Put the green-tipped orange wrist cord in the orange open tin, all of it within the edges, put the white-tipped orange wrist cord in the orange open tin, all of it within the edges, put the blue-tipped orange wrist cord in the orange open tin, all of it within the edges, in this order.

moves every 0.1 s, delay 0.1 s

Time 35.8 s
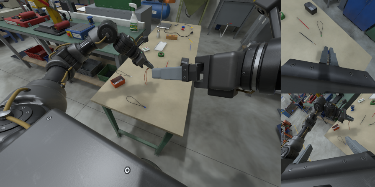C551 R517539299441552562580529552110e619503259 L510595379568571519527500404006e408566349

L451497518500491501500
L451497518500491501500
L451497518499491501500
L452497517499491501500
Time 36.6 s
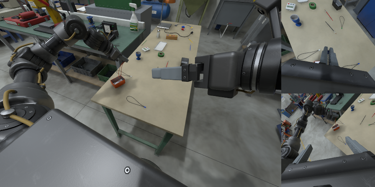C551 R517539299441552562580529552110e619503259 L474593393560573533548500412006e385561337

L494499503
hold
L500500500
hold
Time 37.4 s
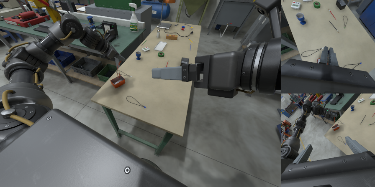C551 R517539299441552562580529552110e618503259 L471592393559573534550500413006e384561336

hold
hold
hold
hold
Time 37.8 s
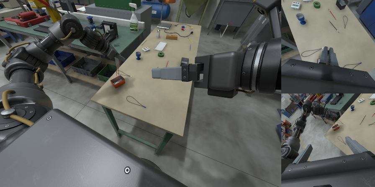C551 R517539299441552562580529552110e618503259 L471592393559573534550500413006e384561336

hold
hold
hold
hold
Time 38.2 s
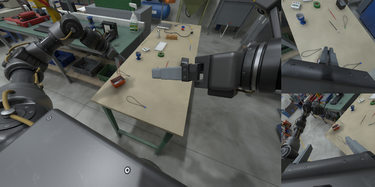C551 R517539299441552562580529552110e618503259 L471592393559573534550500413006e384561336

hold
hold
hold
hold
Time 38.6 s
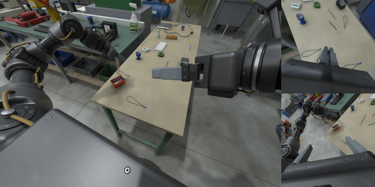C551 R517539299441552562580529552110e618503259 L471592393559573534550500413006e384561336

hold
hold
hold
hold
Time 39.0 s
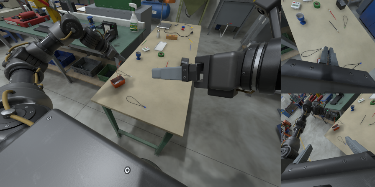C551 R517539299441552562580529552110e618503259 L471592393559573534550500413006e384561336

hold
hold
hold
hold
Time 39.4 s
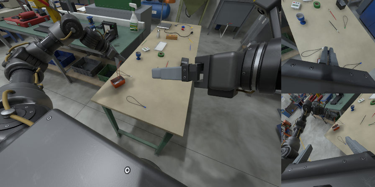C551 R517539299441552562580529552110e618503259 L471592393559573534550500413006e384561336

hold
hold
hold
hold
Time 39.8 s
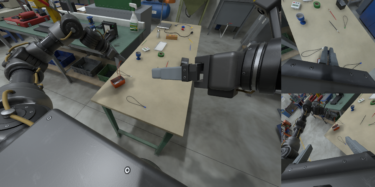C551 R517539299441552562580529552110e618503259 L471592393559573534550500413006e384561336

hold
hold
hold
hold
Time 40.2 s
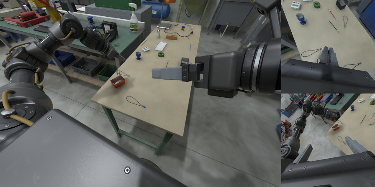C551 R517539299441552562580529552110e618503259 L471592393559573534550500413006e384561336

hold
hold
hold
hold
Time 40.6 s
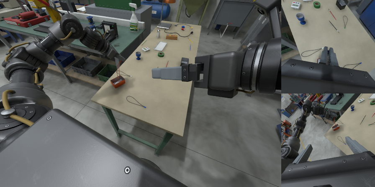C551 R517539299441552562580529552110e618503259 L471592393559573534550500413006e384561336

hold
hold
L501504501
L503509503500500499500
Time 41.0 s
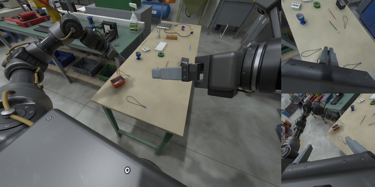C551 R517539299441552562580529552110e618503259 L471592394559573534550500413006e384561337

L506517505
L507523507
L507526506
L505525505501500500500
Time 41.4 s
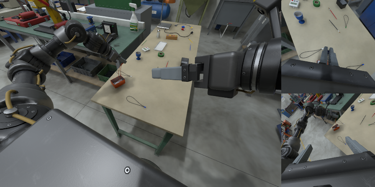C551 R517539299441552562580529552110e618503259 L474600396560573534550499413006e386565337

L498523498
L489522492
L484520488
L483520487
